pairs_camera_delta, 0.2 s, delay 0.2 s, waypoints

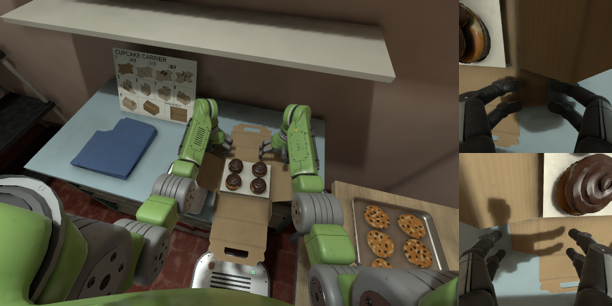R 199 12 839, -9 51 85, -98 -18 1, 109, tips 19 -63 147, 18 62 147, -18 63 147, -18 -62 147. L -50 -9 877, 14 56 82, -98 -5 20, 39, tips 18 28 131, 18 -28 130, -18 -28 130, -18 28 131. Base. Head 8 57. Camera 747, 0 -54 -84

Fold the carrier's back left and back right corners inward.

R: position x=+24 y=+6 z=-2 rotation rx=-0.6 ry=-1.7 rz=+1.1 grip=-26 thumb thumb_x=+0 thumb_y=+10 thumb_z=+0 index index_x=+0 index_y=-18 index_z=-1 middle middle_x=+0 middle_y=-19 middle_z=-1 ring ring_x=+0 ring_y=+19 ring_z=-1 | L: position x=+0 y=+0 z=+0 rotation rx=+0.1 ry=+0.0 rz=+0.0 grip=+1 index index_x=+0 index_y=-1 index_z=+0 middle middle_x=+0 middle_y=+0 middle_z=+0 ring ring_x=+0 ring_y=+0 ring_z=+0 | base forward=+0 left=+0 turn_left=+0.1 | head pan=-0.2 tilt=-0.2
